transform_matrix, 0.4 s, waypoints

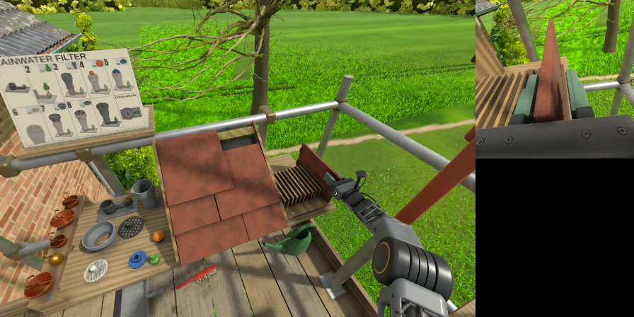R 662 419 132, 32 95 -1, 95 -32 0, 30. Base. Head 52 42. Camera -8 232 737, 46 58 -66, 78 -62 0
matrix: 0.007 0.947 0.320 0.662 0.010 -0.320 0.947 0.419 1.000 -0.004 -0.011 0.132; gripper: 0.030
base: 0.000 0.000 0.000
head: 0.899 0.728

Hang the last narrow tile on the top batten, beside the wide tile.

matrix: 0.013 0.947 0.320 0.662 0.017 -0.320 0.947 0.421 1.000 -0.007 -0.020 0.132; gripper: 0.000
base: 0.000 0.000 0.001
